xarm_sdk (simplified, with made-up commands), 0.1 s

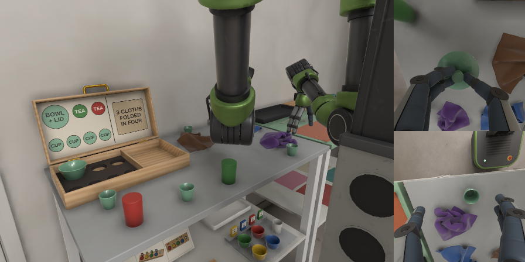R 299 -432 973, 0 0 -100, 0 100 0, 126, tips 0 -75 146, 12 74 147, -12 74 147. L 469 -167 973, 0 -1 -100, 100 -8 0, 13, tips 0 15 145, 12 -16 146, -12 -15 146. Base. Camera -204 505 1290, 75 -58 -32, -62 -79 -1
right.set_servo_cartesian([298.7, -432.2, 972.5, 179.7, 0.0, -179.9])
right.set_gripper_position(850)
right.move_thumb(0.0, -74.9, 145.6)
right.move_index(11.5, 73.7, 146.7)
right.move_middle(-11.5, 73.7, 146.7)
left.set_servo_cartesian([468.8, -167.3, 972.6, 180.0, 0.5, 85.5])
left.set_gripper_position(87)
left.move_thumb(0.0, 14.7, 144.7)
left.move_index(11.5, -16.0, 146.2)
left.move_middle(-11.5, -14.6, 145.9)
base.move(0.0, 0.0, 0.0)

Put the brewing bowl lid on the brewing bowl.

right.set_servo_cartesian([298.8, -432.1, 972.5, 179.8, 0.0, -179.9])
right.move_thumb(0.0, -74.8, 145.6)
right.move_index(11.5, 73.6, 146.8)
right.move_middle(-11.5, 73.6, 146.8)
left.set_servo_cartesian([486.9, -108.7, 974.8, 180.1, 0.5, 90.0])
left.set_gripper_position(0)
left.move_thumb(0.0, 8.0, 142.1)
left.move_index(11.5, -9.8, 144.3)
left.move_middle(-11.5, -9.2, 144.1)
base.move(0.1, 0.2, 0.0)
